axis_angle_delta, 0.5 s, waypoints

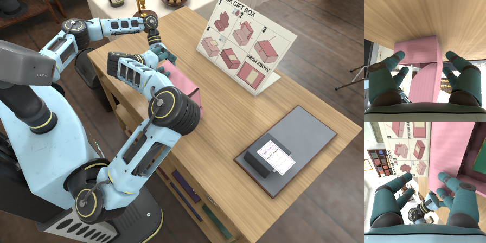R 495 94 1088, 84 7 -53, -53 -4 -85, 48, tips 19 -32 131, 19 32 131, -19 32 131, -19 -32 131. L 529 187 934, -23 -71 -66, 95 -31 1, 77, tips 19 47 131, 19 -47 131, -19 -44 131, -19 47 131. Base. Camera 146 -464 1715, 32 43 -85, 79 -61 -1

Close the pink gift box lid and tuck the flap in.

right position: 0.1 0.0 -0.1; rotation: -0.47 0.87 -0.13 0.2; gripper: 5.2; thumb: 0.0 0.0 0.0; index: 0.0 0.6 0.0; middle: 0.0 0.2 0.0; ring: 0.0 -0.1 0.0
left position: 0.3 -0.2 -1.2; rotation: 0.68 -0.17 -0.72 5.6; gripper: 7.8; thumb: 0.0 0.0 0.0; index: 0.0 0.1 0.0; middle: 0.0 -0.3 0.0; ring: 0.0 0.0 0.0
base: 0.0 0.0 0.0
